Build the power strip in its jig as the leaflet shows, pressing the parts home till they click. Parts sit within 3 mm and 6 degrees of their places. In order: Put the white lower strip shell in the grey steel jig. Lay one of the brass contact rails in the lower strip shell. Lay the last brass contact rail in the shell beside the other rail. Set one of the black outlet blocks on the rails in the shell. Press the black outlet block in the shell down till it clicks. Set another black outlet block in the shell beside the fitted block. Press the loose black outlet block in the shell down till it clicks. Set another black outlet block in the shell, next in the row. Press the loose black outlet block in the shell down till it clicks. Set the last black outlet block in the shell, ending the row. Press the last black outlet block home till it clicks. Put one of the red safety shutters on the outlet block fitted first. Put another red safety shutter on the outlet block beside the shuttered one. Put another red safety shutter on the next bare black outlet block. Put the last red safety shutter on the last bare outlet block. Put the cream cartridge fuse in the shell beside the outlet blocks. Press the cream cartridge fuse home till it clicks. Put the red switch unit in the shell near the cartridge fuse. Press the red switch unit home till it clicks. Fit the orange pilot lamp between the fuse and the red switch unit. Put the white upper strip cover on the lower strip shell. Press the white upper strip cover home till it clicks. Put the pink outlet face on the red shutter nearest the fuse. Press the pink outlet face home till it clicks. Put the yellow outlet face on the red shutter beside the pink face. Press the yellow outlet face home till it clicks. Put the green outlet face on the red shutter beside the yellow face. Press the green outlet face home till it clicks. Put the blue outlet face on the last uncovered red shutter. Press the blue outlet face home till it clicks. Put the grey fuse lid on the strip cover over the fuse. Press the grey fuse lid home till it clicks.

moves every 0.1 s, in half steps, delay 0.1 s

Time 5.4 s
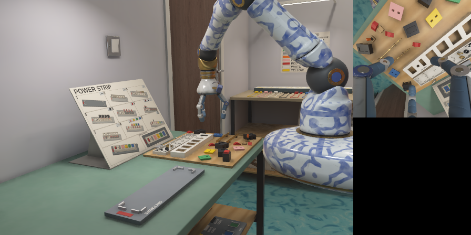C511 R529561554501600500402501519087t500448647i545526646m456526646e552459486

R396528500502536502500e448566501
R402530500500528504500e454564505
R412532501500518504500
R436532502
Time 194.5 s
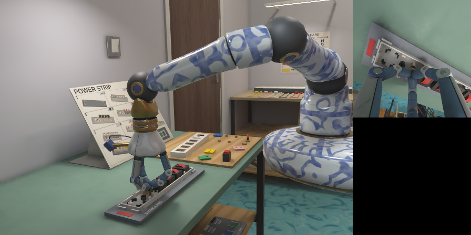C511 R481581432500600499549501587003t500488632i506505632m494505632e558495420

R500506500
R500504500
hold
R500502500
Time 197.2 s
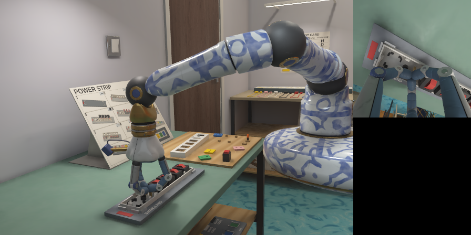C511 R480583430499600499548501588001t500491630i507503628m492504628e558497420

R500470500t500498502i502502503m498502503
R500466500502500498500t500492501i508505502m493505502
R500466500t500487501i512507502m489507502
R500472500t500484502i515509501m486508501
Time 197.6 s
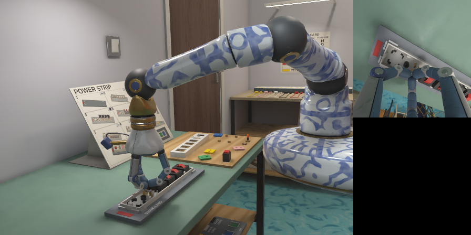C511 R480578429500600500548500588007t500488632i510505632m490506632e558495420

R500486502
Rt500494500
Rt500498499i502501500
hold
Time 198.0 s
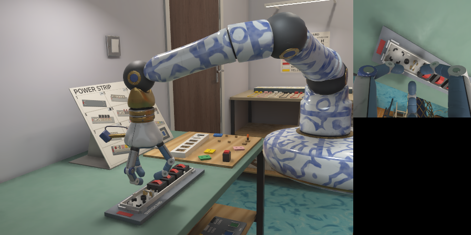C511 R480575430500600500548500588038t500472634i524514633m477513633e558493421

R506496504t500500499e506500494
R515486515e512490493
R532482534500498500500e520474493
R551486557e530462494
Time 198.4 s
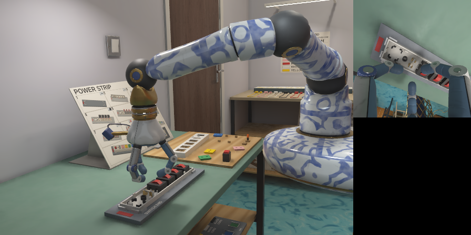C511 R482573432500600500548500588040t500472632i524514633m476514633e560492420

R566494574500496500500e534456496
R571498580500494500500e532456502
R573498585500494498500e528458506
R575498583500494498500e521462509
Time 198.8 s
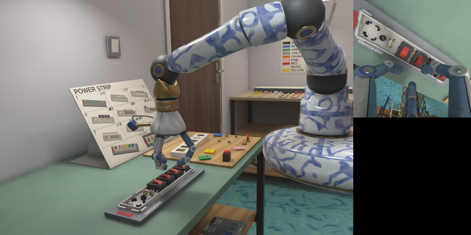C511 R496572447499600499545501589040t500472632i524514633m476514633e567483419

R575498583502494498500
R575500585502494498500
R573500585502494498500e507466522
R573500585502494498500e505468524
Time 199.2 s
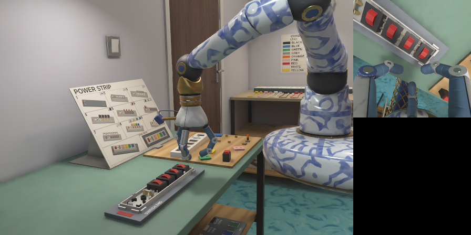C511 R512572465499600499541501591040t500472632i524514633m476514633e571474422

R573498583502494498500e500468528
R575500585500494498500e496468534
R571502582500494498500e490472535
R565504576e486476537
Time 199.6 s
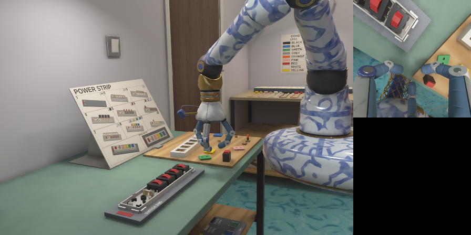C511 R528572483500600499537501593040t500472632i524514633m476514633e571466429

R556508564502498498500e482482533
R543516549502498500500e478492529
R528522534
R515524519
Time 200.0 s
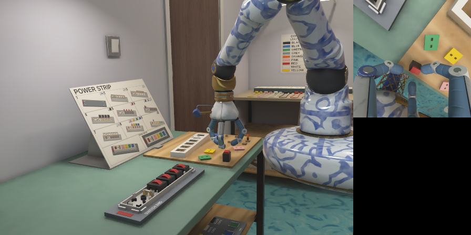C511 R538575495499600499535501594040t500472632i524514633m476514633e567462437

R507518508
R502508502
hold
hold
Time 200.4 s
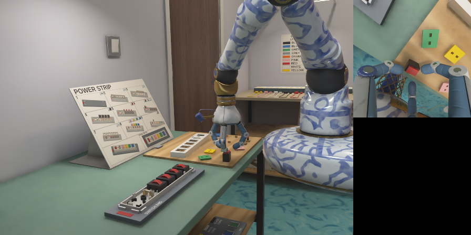C511 R540578496500600500535500594040t500472632i524514633m476514633e564463439

hold
R500506500
R500514500500498500500
R500518500
R500518500
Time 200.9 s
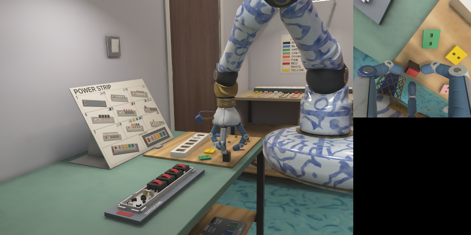C511 R540580496500600500534500594040t500472632i524514633m476514633e563464439

R500516500
R500512500
R500506500
hold
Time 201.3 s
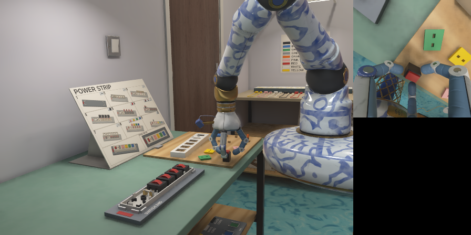C511 R540583496500600500534500594040t500472632i524514633m476514633e561465440

hold
Rt500503500i497499500m503498500
Rt500509500i493496500m508496500
Rt500501500i499499499m501499499
Rt500503498i495497497m505497497
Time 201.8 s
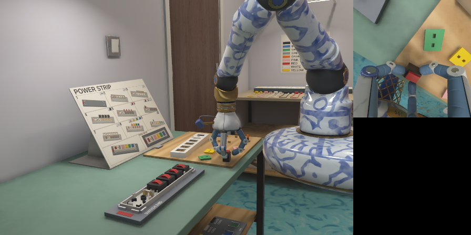C511 R540583496500600500534500594030t500477632i520512633m480512633e561465440

Rt500502500i496498500m504498500
Ri497498501m503498501
Rt500503501i502501501m499501501
Rt500501499i497498498m503498498
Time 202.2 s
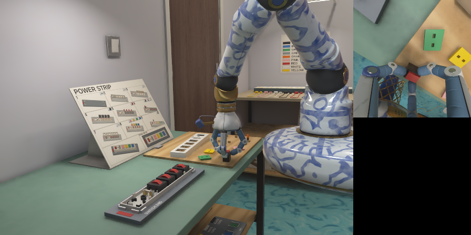C511 R540583496500600500534500594026t500479632i518510633m482510633e561465440

Rt500504497i491495494m509495494
Rt500507495i487493492m512493492
Ri488494493
hold
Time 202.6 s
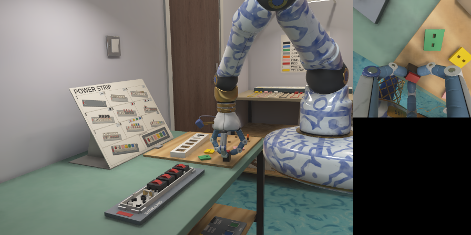C511 R540583496500600500534500594024t500480631i518509632m483509632e561465440

R500498500t500506497
R500488500m512495493
R500476500
R500462500
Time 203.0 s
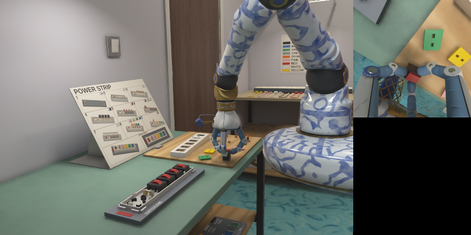C511 R540581496500600500534500594023t500480631i518509632m483509632e561465440

R500452500e533480492
R500456500e531484490
R500466500e522490493
R500482502
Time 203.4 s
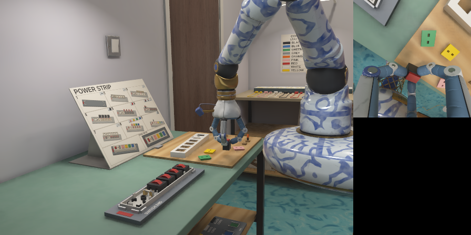C511 R540572496500600500534500594023t500480631i518509632m483509632e568461438

hold
hold
R491494489
R479488475500498500500
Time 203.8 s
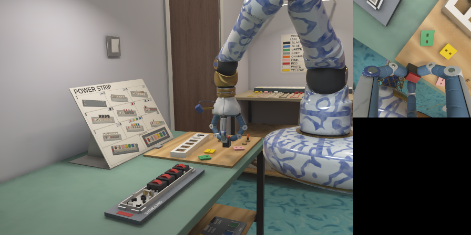C511 R539571496500600500534500594023t500480631i518509632m483509632e569460438

R463488454500488500500
R446492437500478500500i488495493m512496493
R436496424502464500500e518516467
R433500420502454500500e514518471
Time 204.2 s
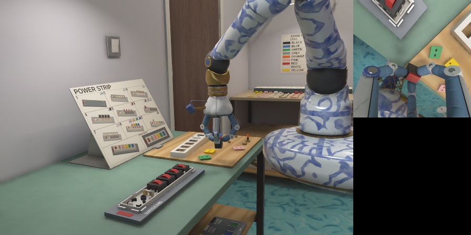C511 R530569485500600501523499597023t500481631i518509632m483509632e573461433

R433500420500452502500e507516478
R433500420500450502500e501514482
R433500418500450502500e497516484
R433500420500450502500e493518488
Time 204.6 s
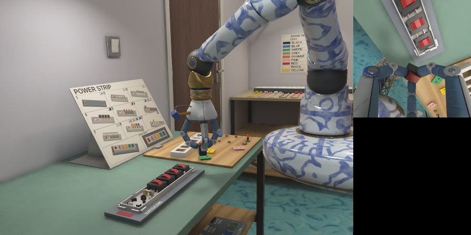C511 R516569468500600502487498599023t500481631i518509632m483509632e575465427

R431500420500450502500i487495492m513496492e489520489
R431500420500450502500e485522491
R431500420500450504500t500503498i487497492e480524493
R431500420500450504500m513497492e476526495
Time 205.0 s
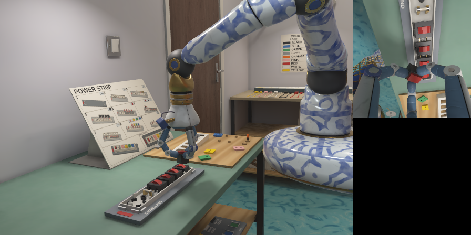C511 R501569451498600503453496588021t500483630i518508632m483509632e572470424

R431498420500448504500t500502499i486497492e472528498
R433500422500450504500e468530500
R435502422498452504500e466536500
R434504426498456502500i486498492
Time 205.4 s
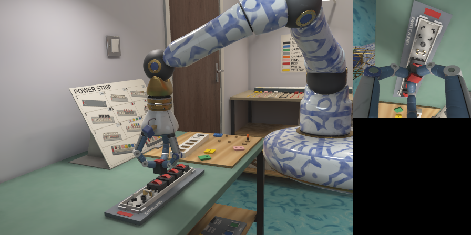C511 R487569434496600503424495565021t500483630i518508632m483509632e566477423

R444512436498466502500
R455520451498480504500i486498491
R470526468498490504500m514497491
R483530481i485498491
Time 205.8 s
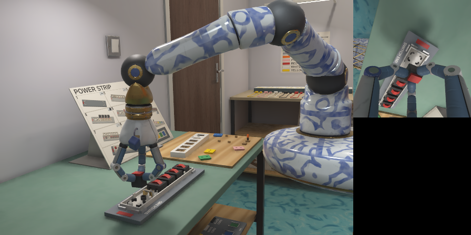C511 R477572421494600501412494548021t500483630i518509632m483509632e559486424

R492526494
R496522498t500501500
hold
R500504502
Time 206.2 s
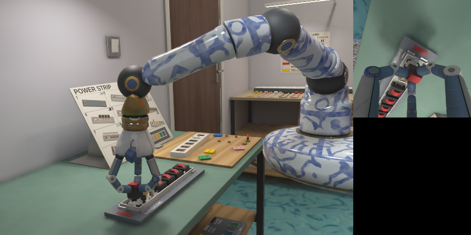C511 R475577419494600501412494547021t500483630i518509632m483509632e556490424

Rm515497491
hold
R500500500
R502502498504504504500
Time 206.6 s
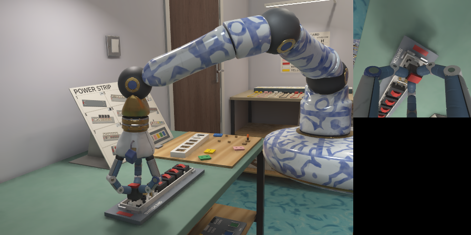C511 R475577419494600501412494547021t500483630i518508632m483509632e556490424

R506504496506506508500m515498491
R506508498504504506500t500500501i484499491
R502512500
R498514502i485499491
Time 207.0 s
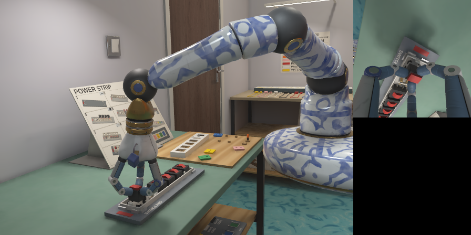C511 R476579419490599503414490550022t500483630i518509632m483509632e559490422

R500510500t500500499m514498491
R502506500
R500506500i484499491
R500504500m515498491
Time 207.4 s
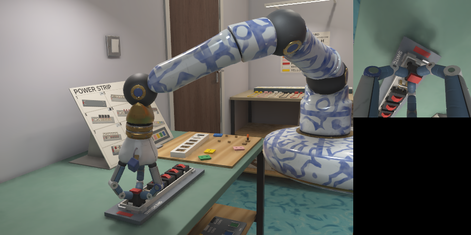C511 R476581419490599503414490550022t500482630i518509632m483509632e558491421

Rt500504498i488495493m512494493
hold
Rt500503498m512495493
Rt500502499i491497495m509496495
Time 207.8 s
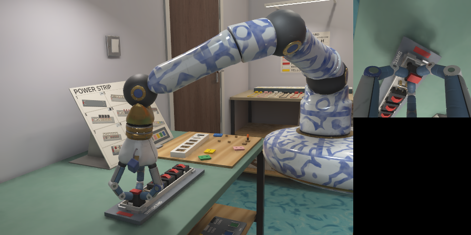C511 R475581419490599503414489550021t500483630i518508632m483508632e558491421

Rt500501499i497499498m503499498
Rt500499500i500501500m499500500
Ri501501500m499501500
Rt500498500i502501500m498501500
R500500500t500497500i503501500m498502500
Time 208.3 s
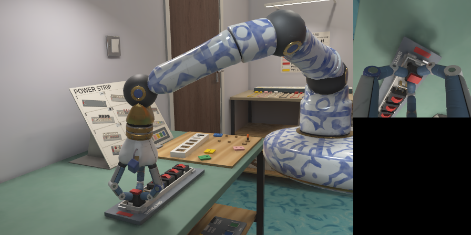C511 R476581419490599503414490550023t500482630i519509632m482509632e558491421

Rt500496500i503502500m497502500
Rt500496501m497502500
Rt500496502i501502501m498502501
Ri501502501m499502501
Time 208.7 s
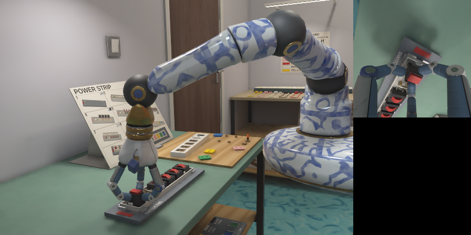C511 R476581419490599503414490550031t500477630i522510632m479511632e558492421

R500498500
R500490500498498494500t500499501
R498480500495496488500i500501500
R498476502493496486500
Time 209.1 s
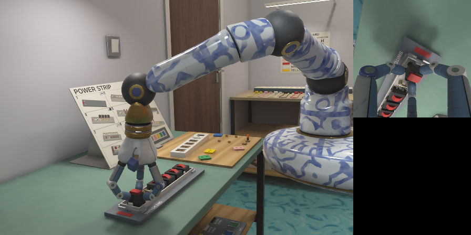C511 R476581419492600503413491549034t500475632i522512633m478512632e557491422

R498478502495498488500t500503500i497499500m502499500
R500488502t500509500i493496500m507496500
R498496502t500501500i499499500m501500500
Rt500503498i495497497m505497497
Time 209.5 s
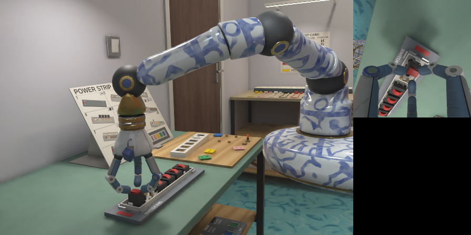C511 R475577419499600500412500548029t500478633i520511633m480511633e553491426

R498500502t500502500i496498500m503498500
R498500502
R498500502t500503501i497498501m503498501
R498504502t500504500i497498500m503498500
